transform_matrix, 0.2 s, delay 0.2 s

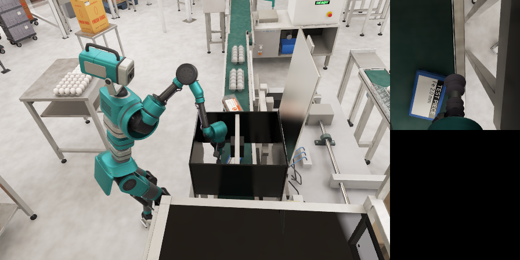R 266 -447 115, -19 -17 -97, -82 56 7, 40. Camera -307 -1147 1159, 41 62 -67, 78 -62 -10
matrix: -0.531 -0.825 -0.194 0.266 -0.810 0.562 -0.170 -0.447 0.249 0.067 -0.966 0.115; gripper: 0.040

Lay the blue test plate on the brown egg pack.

matrix: -0.530 -0.831 -0.171 0.293 -0.828 0.550 -0.107 -0.438 0.183 0.085 -0.979 0.073
